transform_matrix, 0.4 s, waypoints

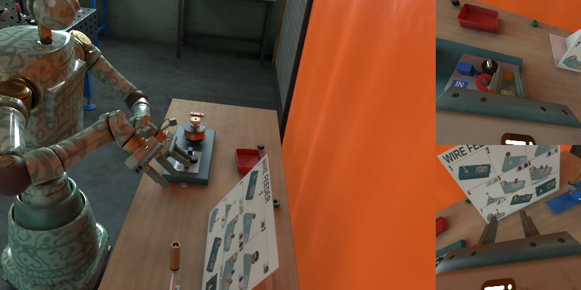R 553 -328 217, 78 -21 -59, -27 -96 -1, 48. L 571 -32 72, 82 -1 -58, 0 -100 2, 23. Base. Camera 682 -1171 886, 0 84 -54, 99 7 9
right matrix: 0.567 -0.268 0.779 0.553 -0.164 -0.963 -0.212 -0.328 0.807 -0.008 -0.590 0.217; gripper: 0.048
left matrix: 0.578 -0.002 0.816 0.571 0.015 -1.000 -0.013 -0.032 0.816 0.020 -0.578 0.072; gripper: 0.023
base: 0.000 0.000 0.000

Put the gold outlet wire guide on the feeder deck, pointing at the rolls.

left matrix: 0.579 -0.002 0.815 0.570 0.014 -1.000 -0.012 -0.033 0.815 0.019 -0.579 0.070; gripper: 0.000
